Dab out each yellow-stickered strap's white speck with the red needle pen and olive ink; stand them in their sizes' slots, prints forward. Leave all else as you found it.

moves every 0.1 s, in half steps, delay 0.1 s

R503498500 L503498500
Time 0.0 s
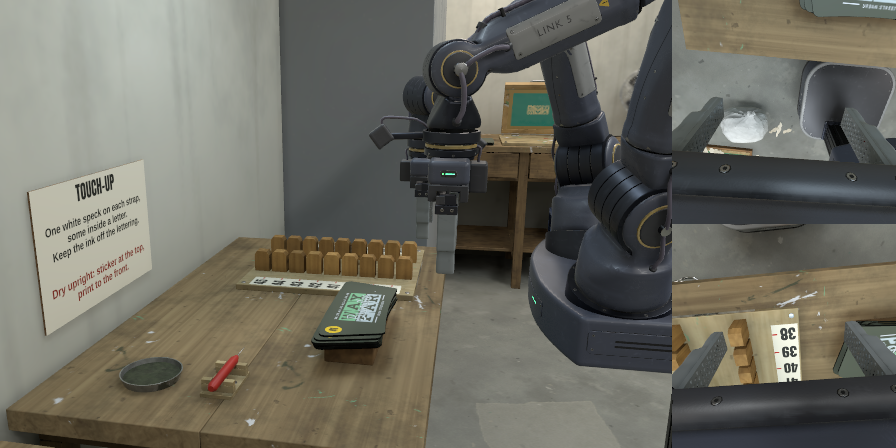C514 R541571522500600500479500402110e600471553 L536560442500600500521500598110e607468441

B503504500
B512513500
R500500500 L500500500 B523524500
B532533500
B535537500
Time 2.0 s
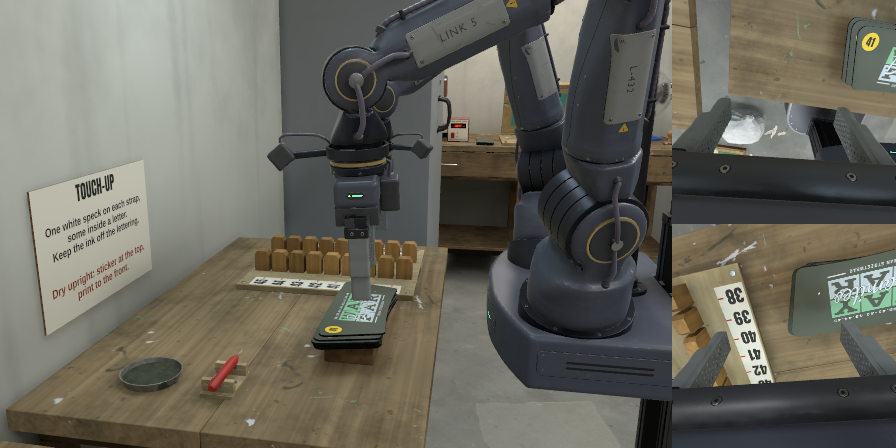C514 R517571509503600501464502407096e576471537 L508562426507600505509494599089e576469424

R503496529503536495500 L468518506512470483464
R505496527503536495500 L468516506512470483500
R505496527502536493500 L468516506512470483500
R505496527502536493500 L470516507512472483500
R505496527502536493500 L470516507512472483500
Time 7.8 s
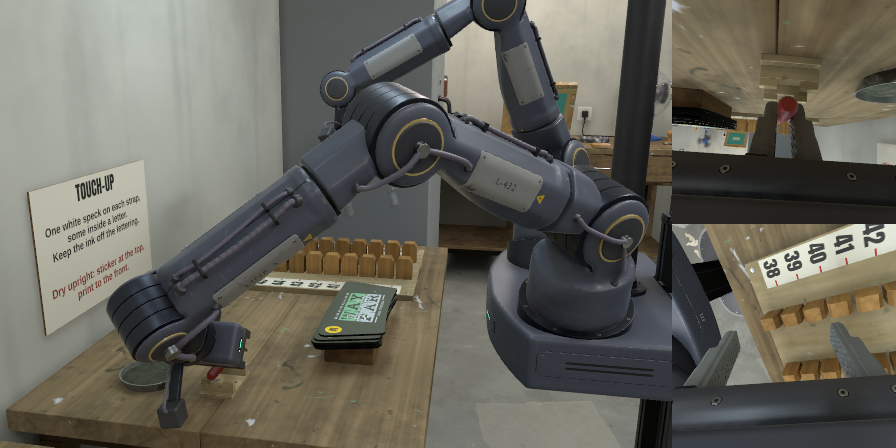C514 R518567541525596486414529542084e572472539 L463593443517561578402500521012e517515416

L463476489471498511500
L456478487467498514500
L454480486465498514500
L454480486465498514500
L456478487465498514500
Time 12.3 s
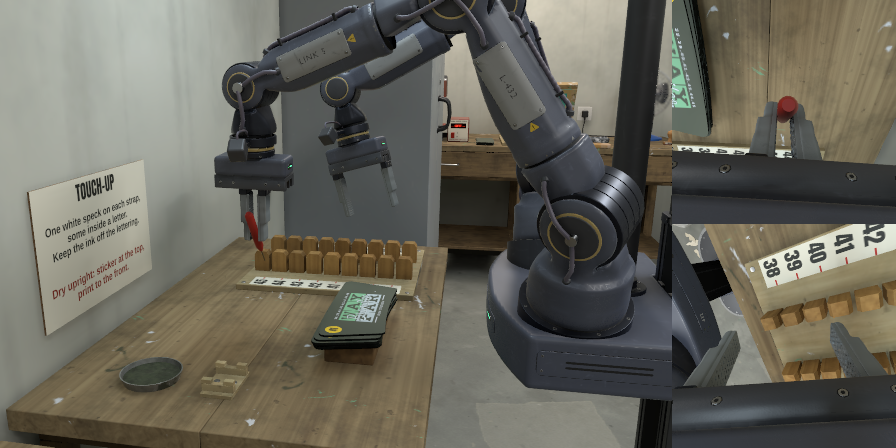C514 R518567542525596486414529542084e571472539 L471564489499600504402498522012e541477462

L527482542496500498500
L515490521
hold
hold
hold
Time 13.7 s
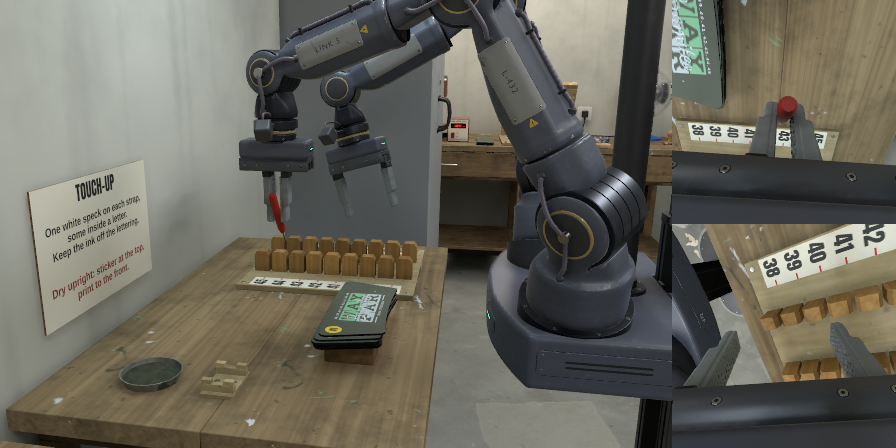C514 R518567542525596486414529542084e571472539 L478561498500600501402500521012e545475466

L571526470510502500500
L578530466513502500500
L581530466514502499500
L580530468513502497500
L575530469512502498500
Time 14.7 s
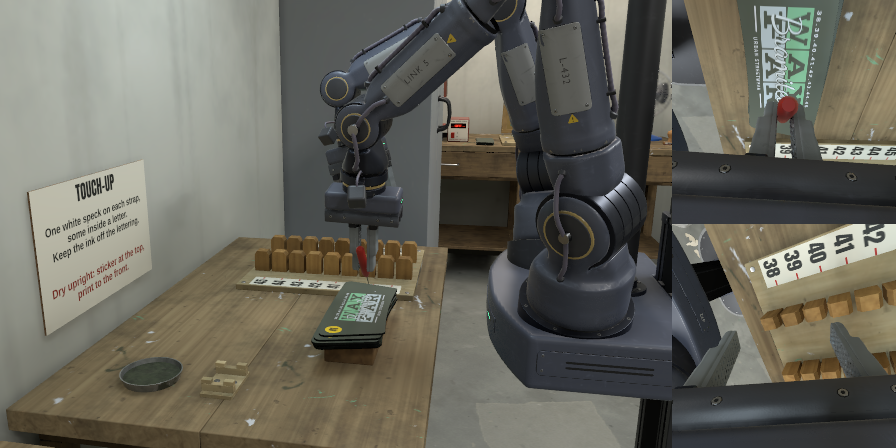C514 R518567542525596486414529542084e571472539 L512577483501598519403497524012e562467443

hold
hold
L502498499
L502500499
L503502503
L502506506
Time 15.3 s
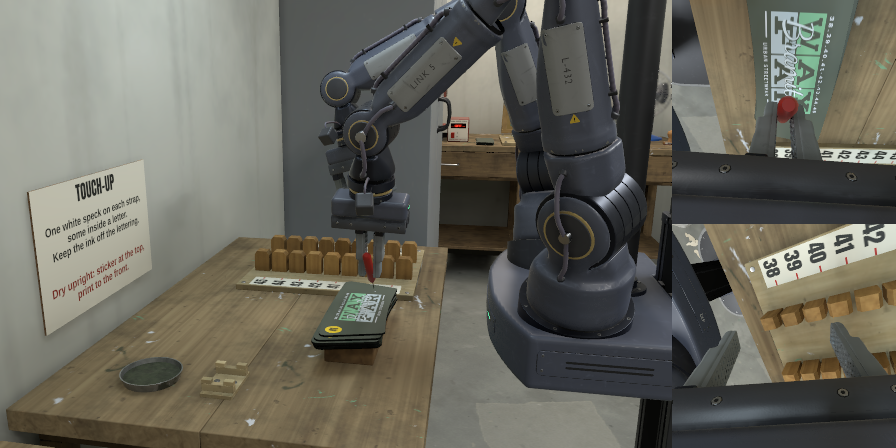C514 R518567542525596486414529542084e571472539 L514579483501598519403497524012e563467442

L504506505
L501504502
L503498500
hold
hold
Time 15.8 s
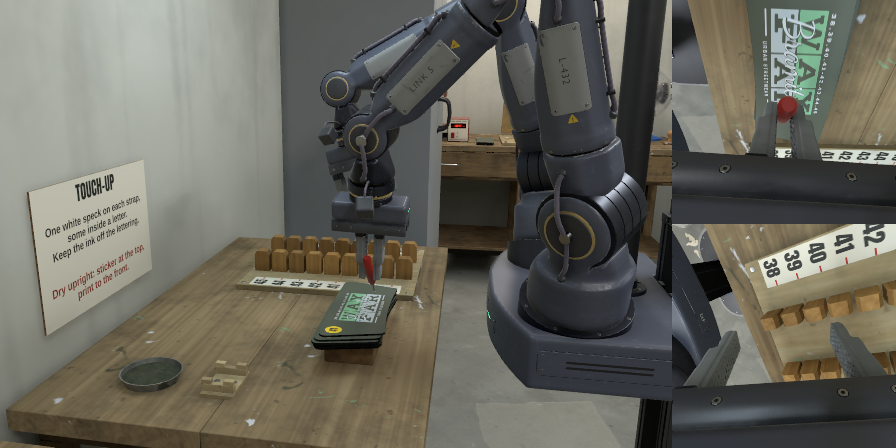C514 R518567542525596486414529542084e571472539 L514580483501598519403497524012e562468443

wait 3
L501498502
hold
L504500502
hold
hold
L501498502
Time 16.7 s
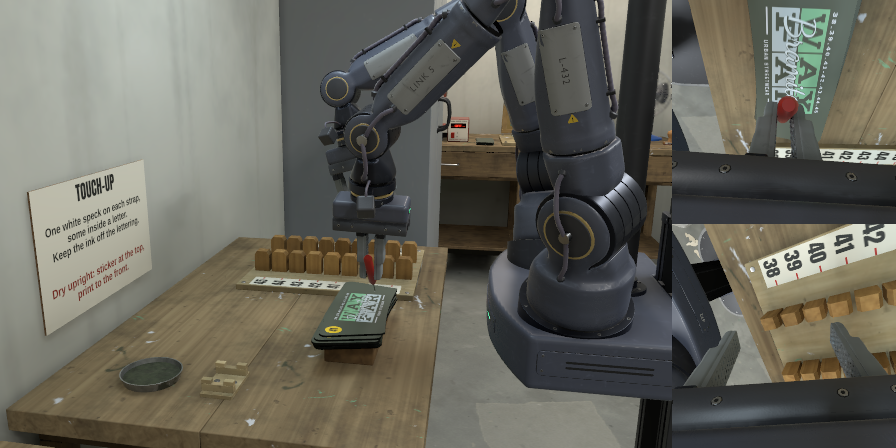C514 R518567542525596486414529542084e571472539 L514580484501598519403497524012e562468443

hold
L503500503
L501500502
L500498500
hold
L500500500
L500498500
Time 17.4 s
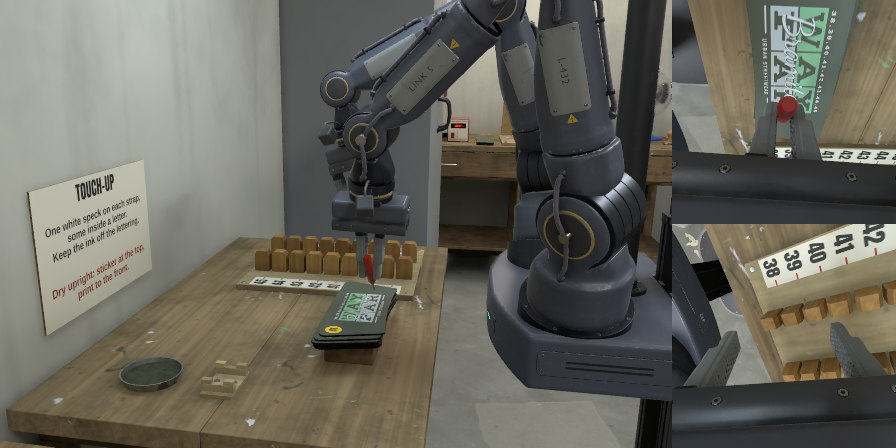C514 R518567542525596486414529542084e571472539 L514580484501598519403497524012e562468443

L502494499
L502490496
L502490493
L503494495
L503498497
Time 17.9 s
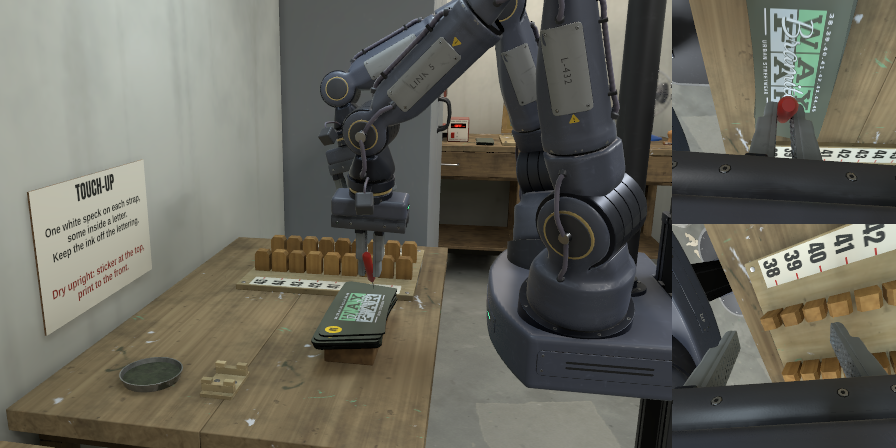C514 R518567542525596486414529542084e571472539 L514578483501598519403497524012e563467442

hold
hold
R497504481500502500500 L487486490
R490512459500504500500 L467474478
R483520436500506500500 L444476463503500500500
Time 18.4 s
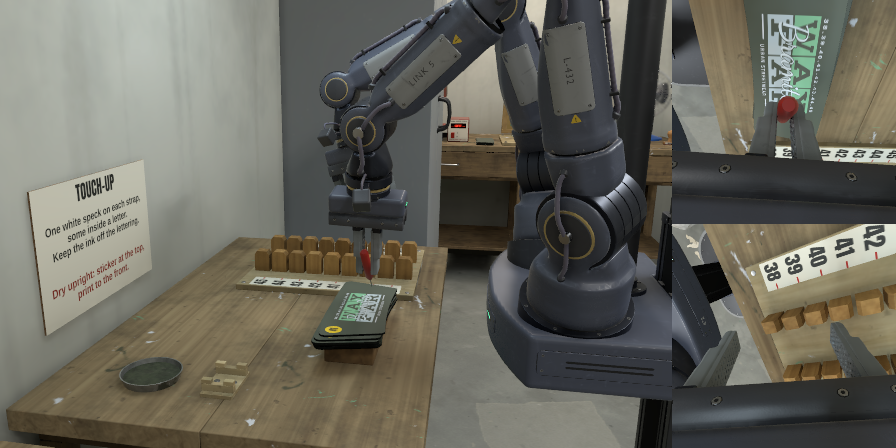C514 R518567539525596485414529543084e571472539 L512576481501598519403497524012e563467442

R479524421502506499500 L428484453504500502500
R477526413502506499500 L418496448
R476528411499508498500 L417504447503498503500
R476528411499508498500 L414508446503498503500
R478526414500508500500 L417508447503500503500
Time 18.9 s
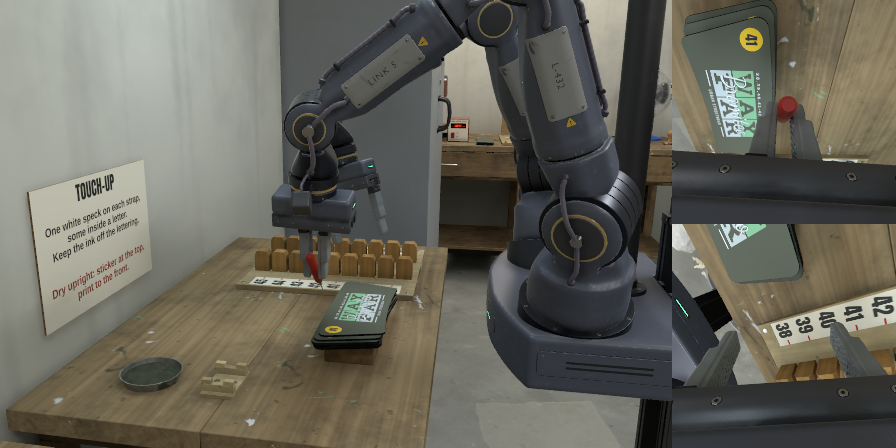C514 R510575514526595484418530549084e563480525 L488575467500598522403495523012e551472442

R480526413500508500500 L418508448503500503500
R478528411500508500500 L414508446504498505500
R478530417499506498500 L414508446
R481532427499506498500 L417506447503500503500
R488536445 L417508450503500503500
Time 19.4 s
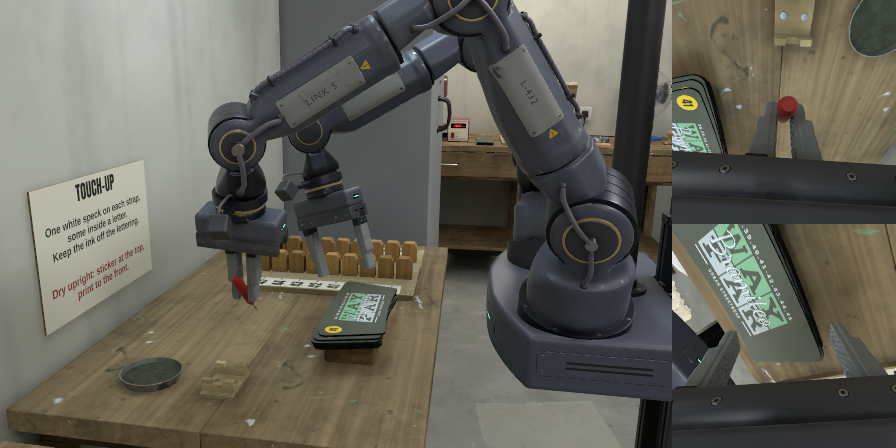C514 R504583493526595483421531554084e558489515 L467577453498597525403492522012e538479442

R494538455498502501500 L417510450503498503500
R497534471498502501500e490528475 L421518451503498503500
R499526483e492522481 L426526455
R502516493 L436536460501500502500
L444540466
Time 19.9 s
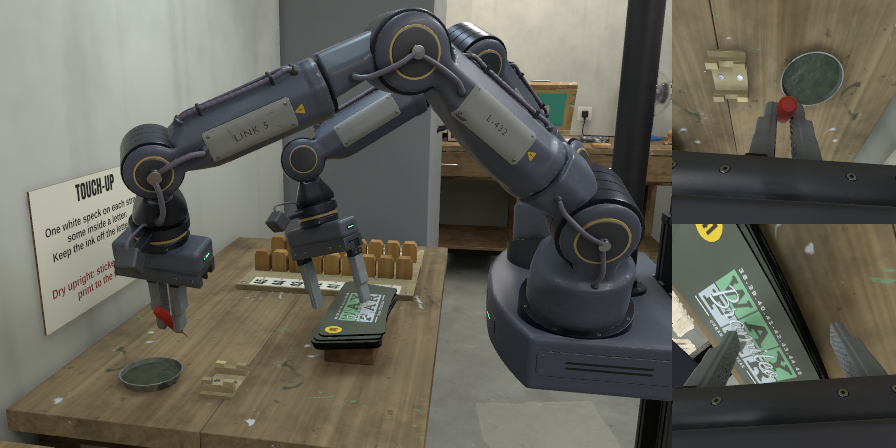C514 R503592484525595482422531555084e555497508 L444584438497596527403491522012e518500438

L458534475
L473524483
L488512492
R503498500
hold
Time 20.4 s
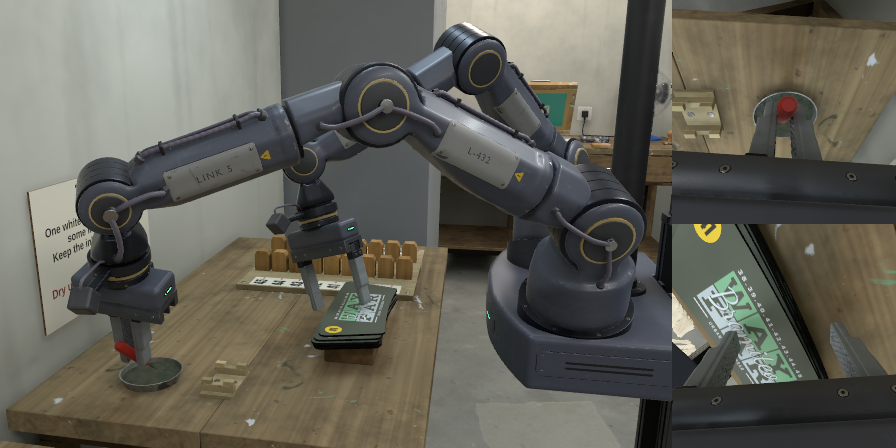C514 R503592484525595482422531555084e555497508 L436590434496596527403490522012e512510436

hold
hold
hold
L503496503
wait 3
R501500502
R501504504
R501504504
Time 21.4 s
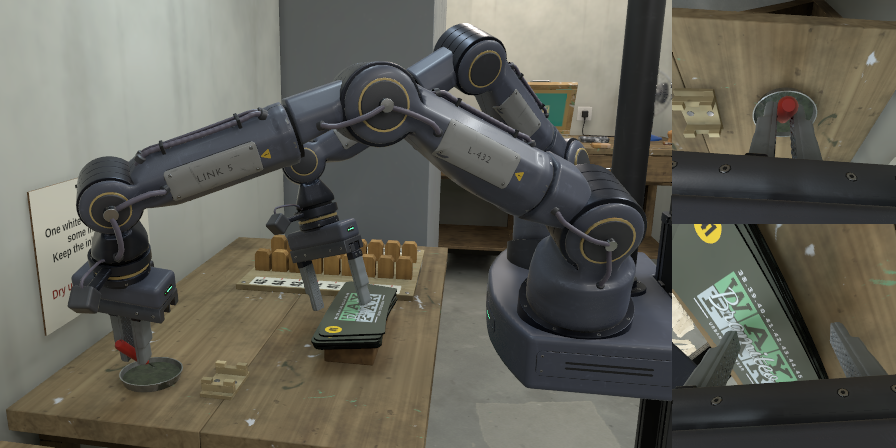C514 R503592484525595482422531555084e555497508 L436590434496596527403490522012e512510436

R503504503
R501502502
R501502502
R501502502
hold
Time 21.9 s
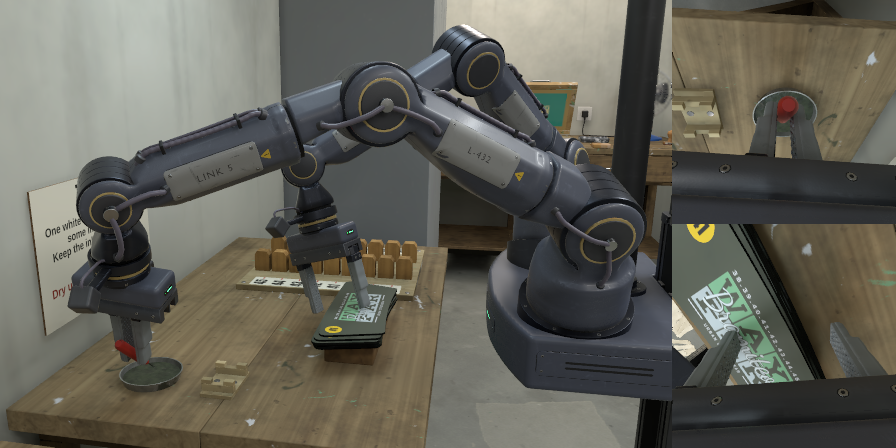C514 R502594484525595482422531555084e554498508 L436590434496596527403490522012e512510436

R503502500
hold
R501498502
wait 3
R504498502
hold
hold
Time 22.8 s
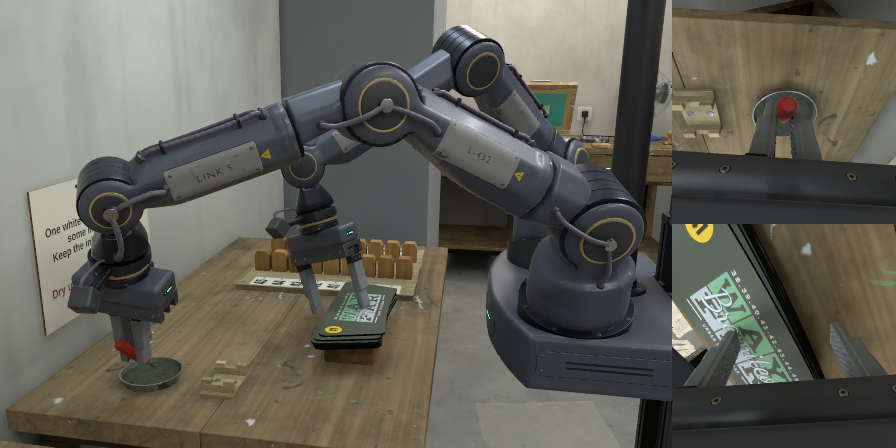C514 R503594484525595482422531555084e554498508 L436590434496596527403490522012e512510436

R498500501
R494502502
R488502505
R482502507
R475502508
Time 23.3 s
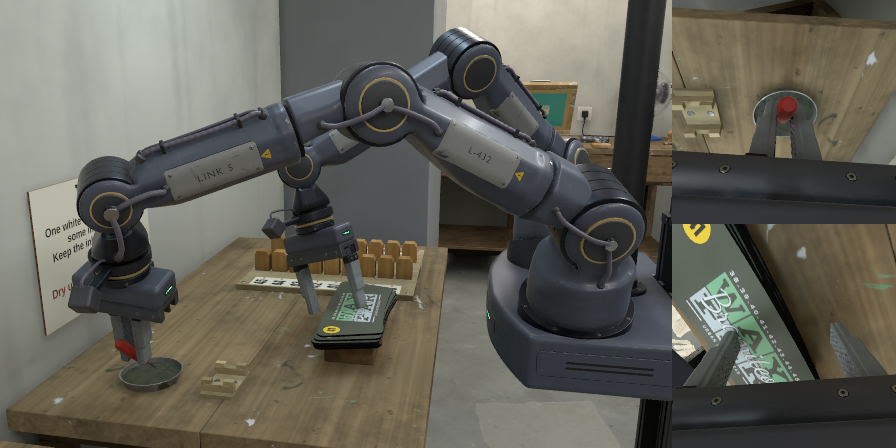C514 R501594485526595482422531555084e553499508 L437590434496596527403490522012e512510436

R474502506501502502500
R478502505
R487502506
R494502505
hold
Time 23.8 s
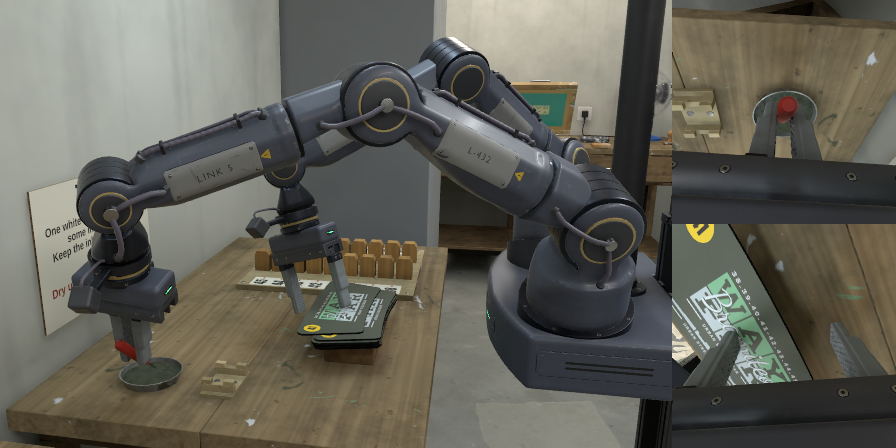C514 R495594486526595482423531555084e549502509 L436590434496596527403490522012e512510436

hold
R503494500489502496500 L501504502
R504488499477502488500 L501510502
R507484499472504482500 L503508503
R510482497468504480500 L504504502
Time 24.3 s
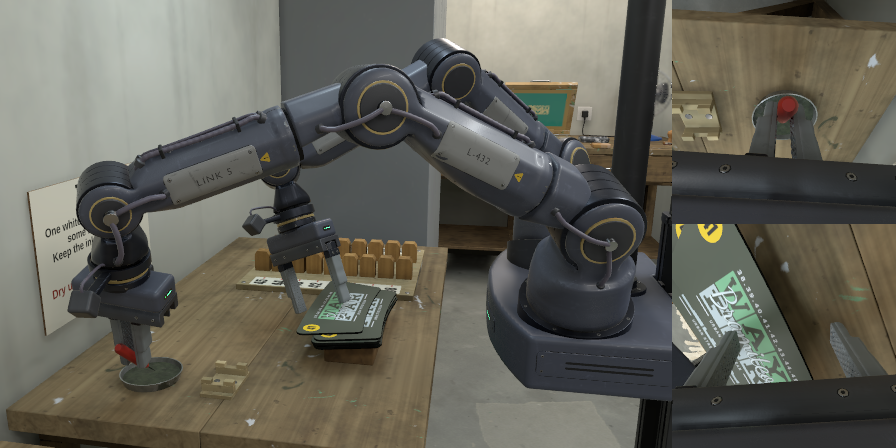C514 R495593485531591472426542552084e546502513 L436592434496596527403490522012e512511436

R512480498468506480500 L503502500
R510482500468506480500 L503502500
R509484498468504480500
R508484501468504480500
R507486502469504481500
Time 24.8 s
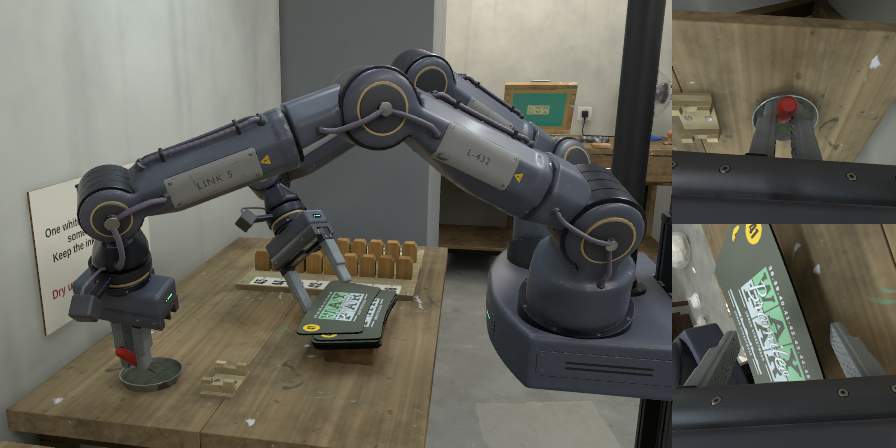C514 R497588485545571445439569539084e538505526 L436592434496596528403490522012e511511436

R507486502469504481500
R507486502468504480500 L503494500
R507486502468506480500 L503488500
R507488502473504483500 L503482503
R507490502476504486500 L503480503
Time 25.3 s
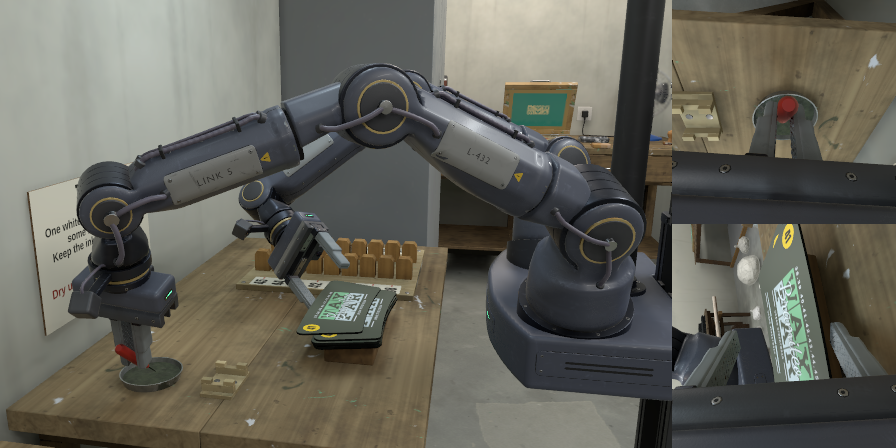C514 R499585485553540425456588516084e530514539 L437590434496596527403490522012e512510436

R505494503484502490500 L501484502
R504498502493502495500 L503490500
R503498500496500498500
hold
R503498503500500500500
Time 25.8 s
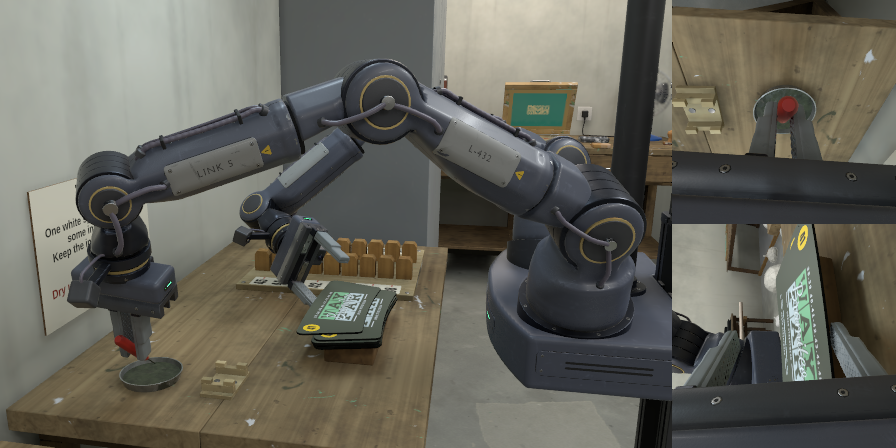C514 R499584485554531422460591509084e529517541 L437588434496596527403490522012e512509436

R504498502501500502460
R503498500500500500460
R501498502500500500460
hold
R503498500500500500460
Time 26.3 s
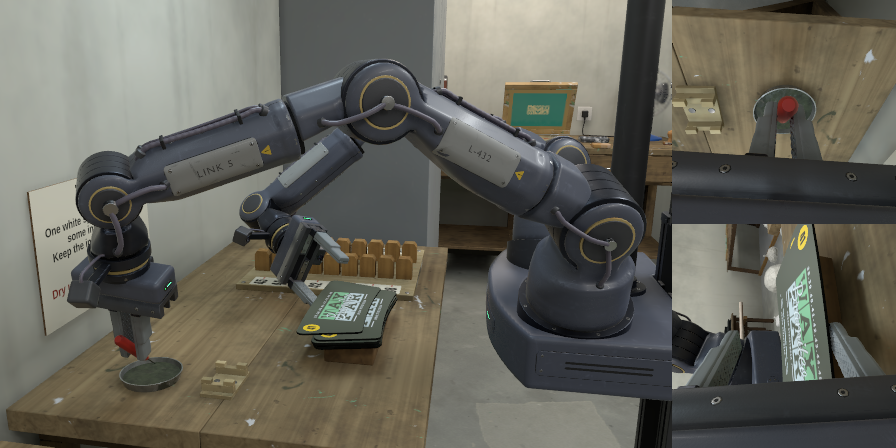C514 R499584485554531422460591509074e529517541 L436589434496596527403490522012e512509436

R503498500500500500460
R503498500500500500460
R503498503500500500460
R503500503500500500470
hold
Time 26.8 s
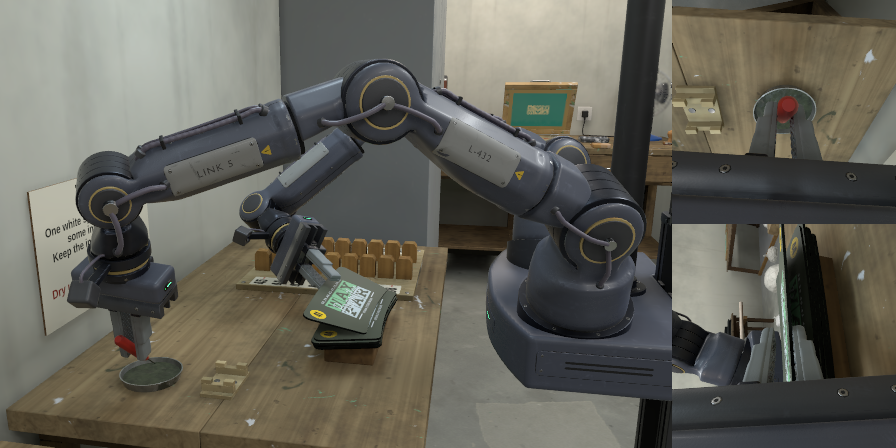C514 R499584485554531422461591509008e529517541 L437589434496596527403490522012e512509436

hold
R501500502
R501498502501500504500
R503486510503500510500
R504472520504500517500e518458500
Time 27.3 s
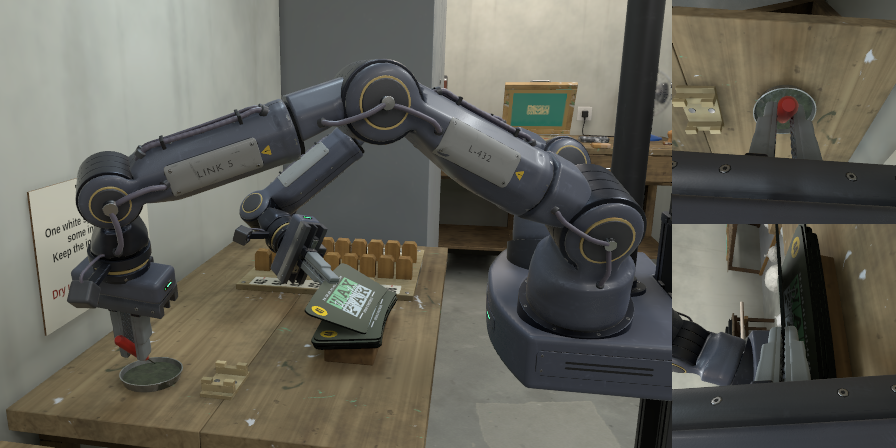C514 R499583486553533422459590510002e530515541 L436589434496596527403490522012e512509436

R506456532505500525500e529440504
R506446542507500530500 L504494505
R507450552508498532500 L510482515498500501500
R507456562507498533500 L517468527496500501500
R508468569507498533500 L527454545492500499500
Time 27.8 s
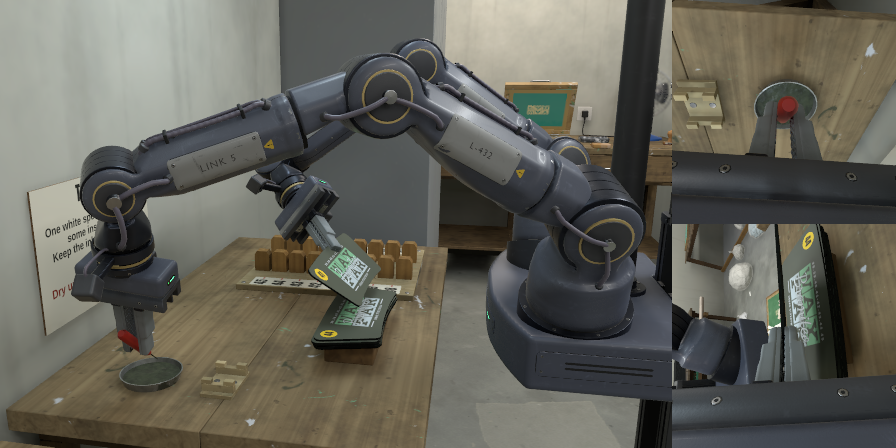C514 R500571498542551425435575515002e541496546 L438585437496596526403490522012e514505438

R509476573508498532500 L534450560490500498500
R510484580510500534500 L542454572490500498500
R511492585508500535500 L547462578492498499500
R512494586507498533500 L549468581492498499500
R510494588508498532500 L549472581490500498500
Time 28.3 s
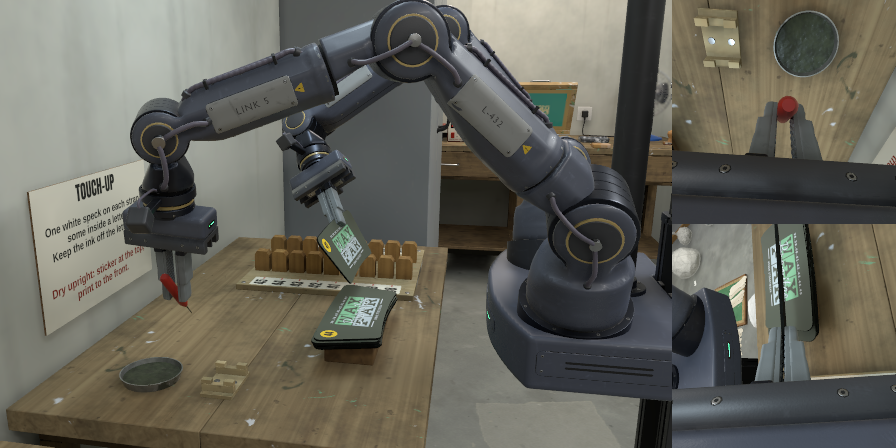C514 R502567517525566429417552519002e551485553 L448575454497598518403493521012e522492447

R509496586510500534500e543470530 L548472580490500498500
R510496588510500534500e543472530 L548472580490500498500
R511494585508498532500 L547472578490500498500
R507494587508498532500 L546472581490500498500
R508494592508500532500 L548472583490500498500
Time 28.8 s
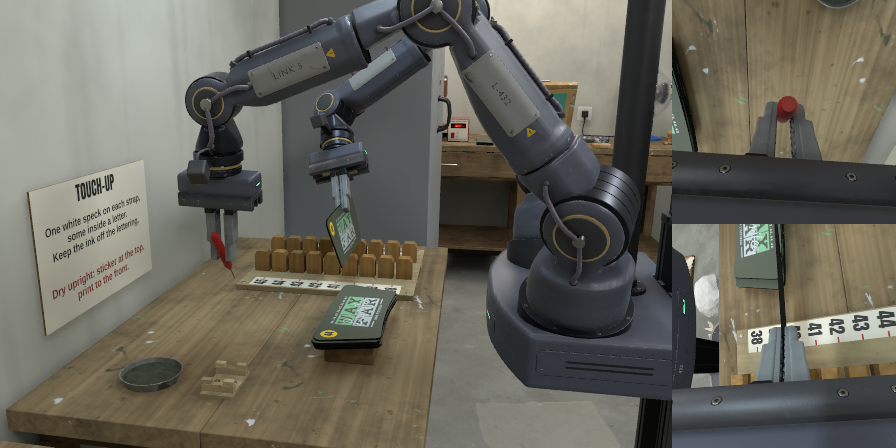C514 R504566540504576435405523521002e563476563 L460568476499600509402497522012e533482458

R510498590509500529500 L548472580490500498500
R512502581505500522500 L546474574493500498500
R510506572503500513500 L542476566493500498500
R509508558502500509500 L533482553494500499500
R506506539 L521488535497500500500
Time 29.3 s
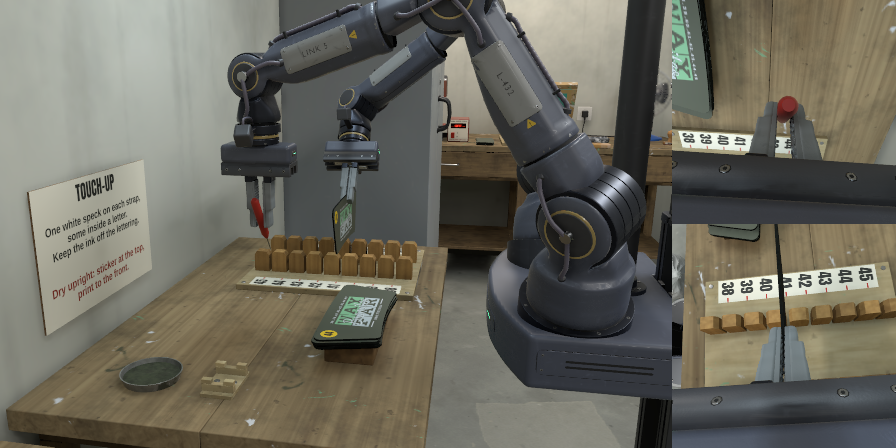C514 R507567563488578438402502522002e572474572 L472561496500600501402500522012e541478469

R504502517501500502500 L511494514499500498500
R503500503
L502498499
hold
R502498499
hold
L500500497
R500498497
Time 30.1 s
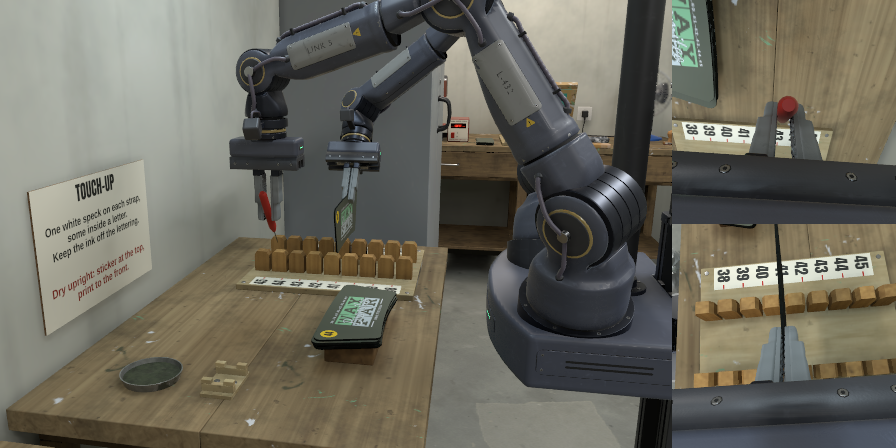C514 R507567567487578439402500522002e572475574 L474560499501600500402501522012e543478471

L502500496
hold
hold
R503498497 L502498499
R503506497 L511502491
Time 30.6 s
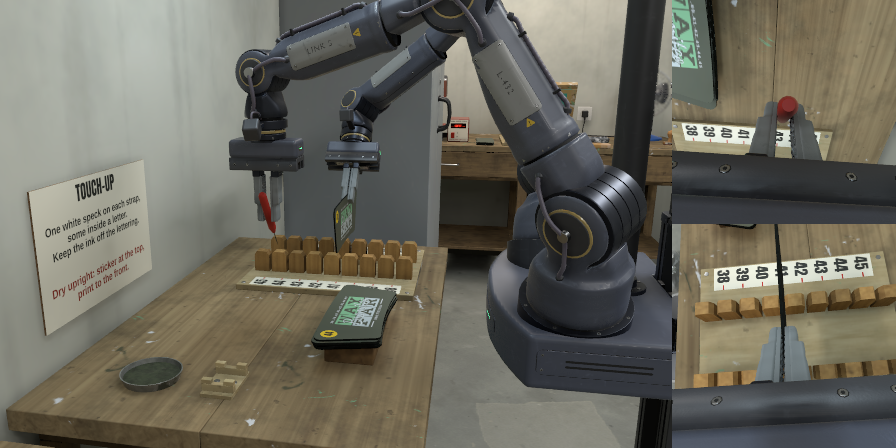C514 R507567567487578439402500522002e572475574 L473560499501600500402501522012e543478471

R503518495 L527510480503500500500
R503532495 L547516466508500501500
R505540496 L566524451511502501500
R503540497 L574528442512502498500
R502536499 L578530441512502498500
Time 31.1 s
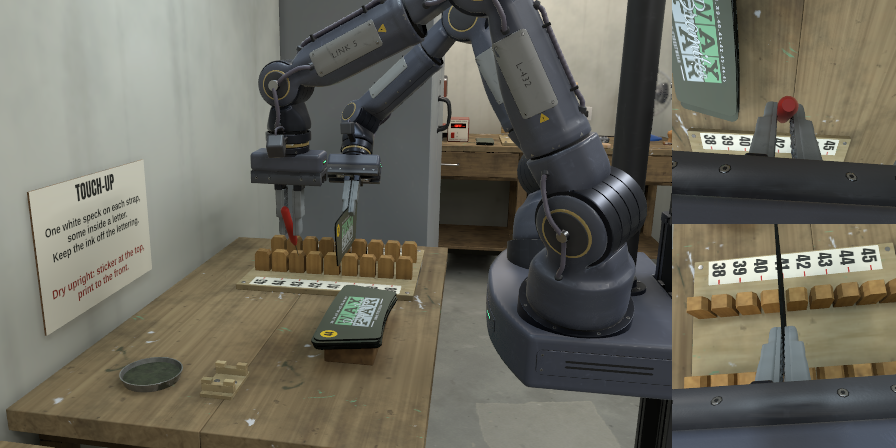C514 R507575566486578439402500521002e568477575 L485565490500600506403499523012e549472463

R502528499 L580532439512502498500
R502518499 L578530441513502500500
R502512499 L572530446512502498500
L563528453509502498500
L546528465504500499500
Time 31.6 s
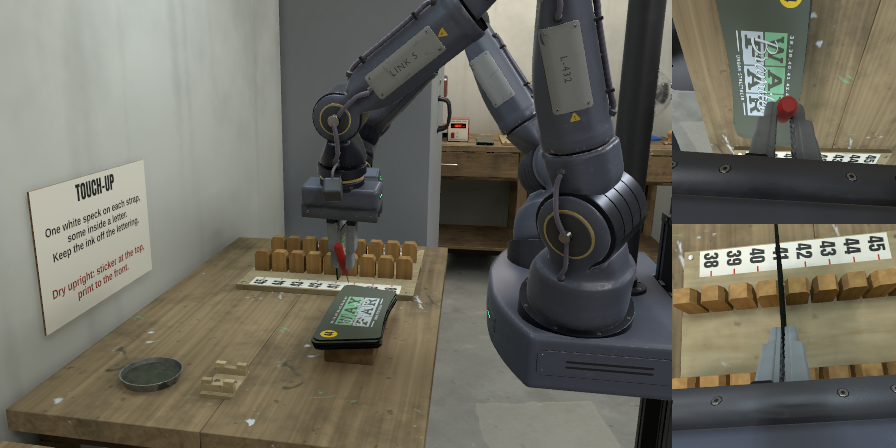C514 R507581566486578439402500522002e564479576 L505574475501598517403497524012e561468444

L534524475
L523518484
R503502500
hold
hold
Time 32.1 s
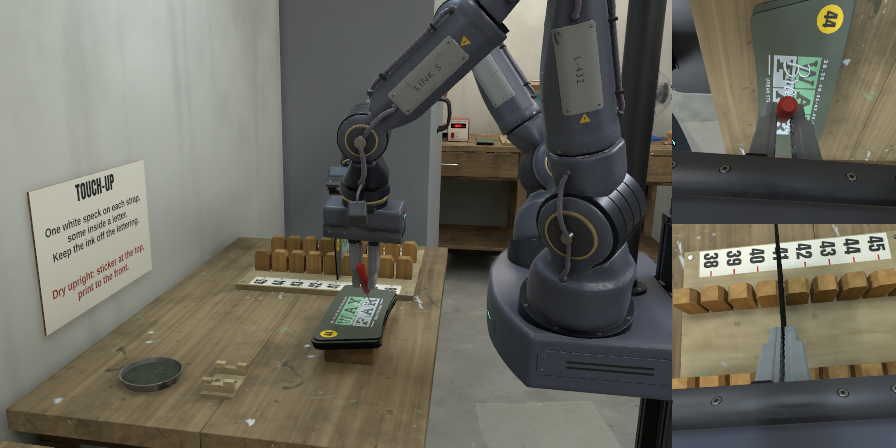C514 R507581566486578439402500522002e564479576 L511579470501598519403497524012e564467439

hold
hold
hold
L501500502
hold
hold
hold
R503498500
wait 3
R502500499500500500514 L504500505
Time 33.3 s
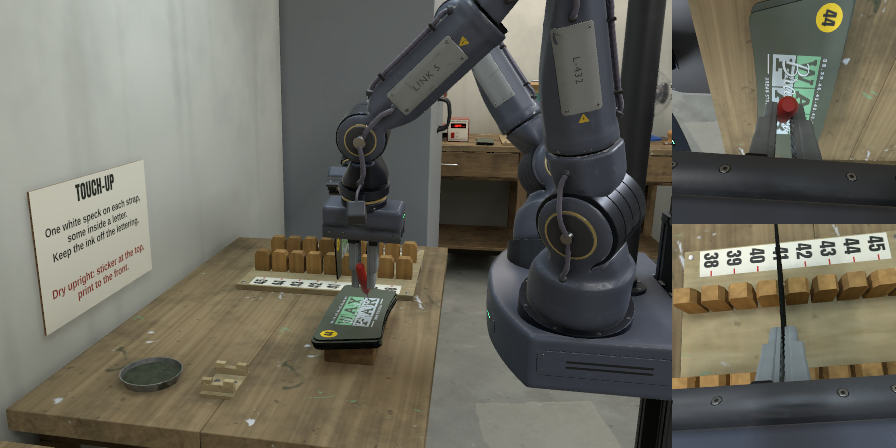C514 R507581566487578439402500522002e564479576 L511579471502598518403497524012e564467439

L505502509
R503502500 L505504506
L504504502
R502500499 L503504500
L502504499
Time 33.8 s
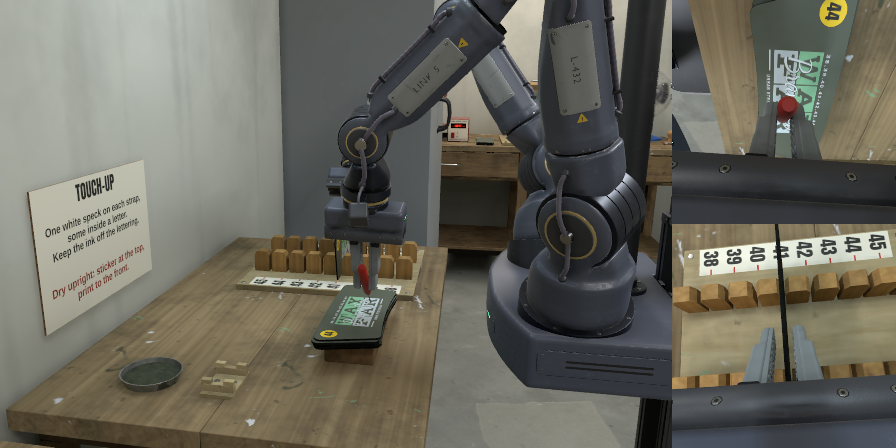C514 R508581566487578439402500522016e564479576 L512580472502598518403497524012e563467440

hold
L500496500
L500498500
L500500500
L502500499
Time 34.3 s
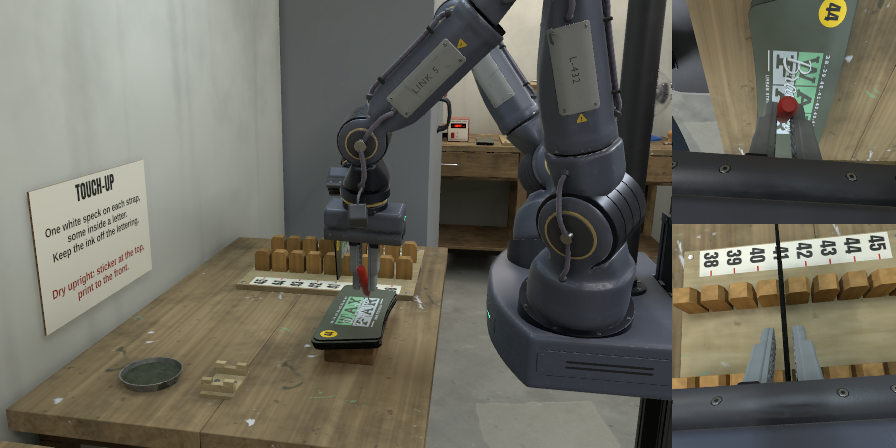C514 R508581566487578439402500522016e564479576 L511580472502598518403497524012e563467441

L500496497
L500498497
L502502499
L502500499
L504496499
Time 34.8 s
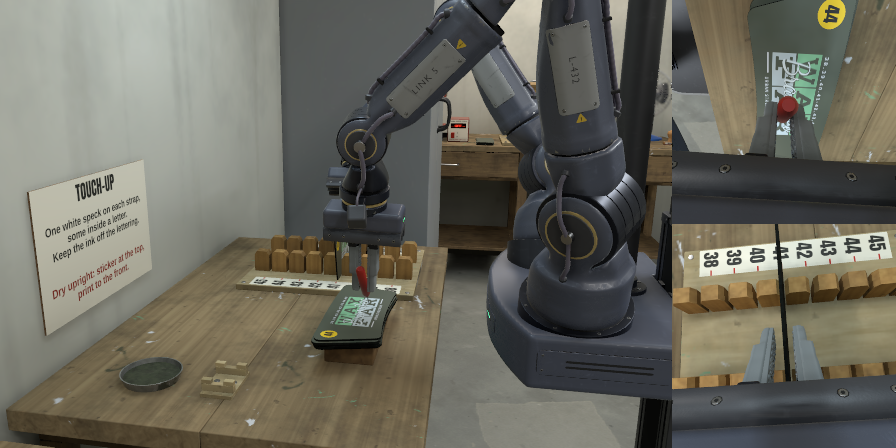C514 R507581566487578439402500522016e564479576 L511580472502598519403497524012e562468441

L504498499
hold
hold
L503498500
hold
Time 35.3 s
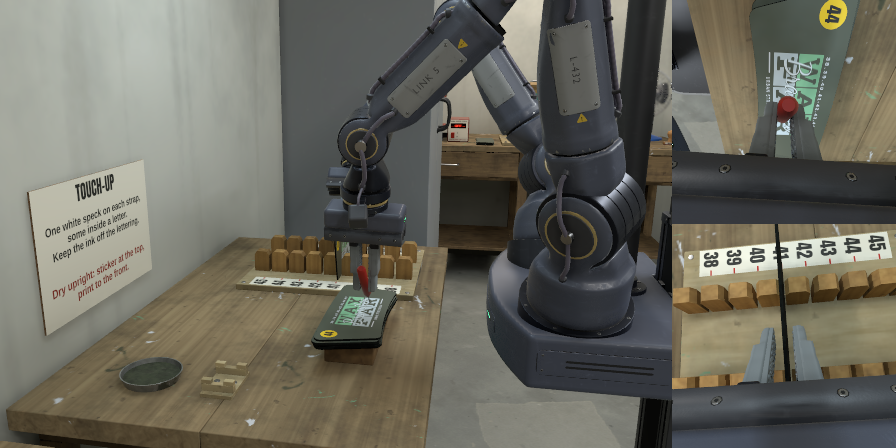C514 R507581566487578439402500522016e564479576 L511580472502598518403497524012e563467440

L503500500
L503498500
L502494499
L499490496
L498490494
L499494496
